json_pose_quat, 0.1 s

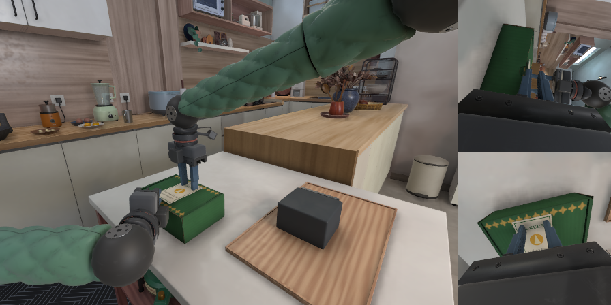R 609 327 86, 0 0 -100, 0 -100 0, 36. L 497 319 93, 70 71 -9, 13 0 99, 13. Base. Camera 251 -126 364, 73 61 -31, 64 -77 -1
{"right": {"position": [0.609, 0.327, 0.086], "rotation": [0.000, -1.000, 0.001, -0.001], "gripper": 0.036}, "left": {"position": [0.497, 0.319, 0.093], "rotation": [0.229, 0.312, 0.670, 0.634], "gripper": 0.013}, "base": [0.000, 0.000, 0.000]}

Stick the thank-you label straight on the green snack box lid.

{"right": {"position": [0.609, 0.327, 0.081], "rotation": [0.001, -1.000, 0.001, 0.001]}, "left": {"position": [0.487, 0.319, 0.094], "rotation": [0.229, 0.312, 0.669, 0.635]}}
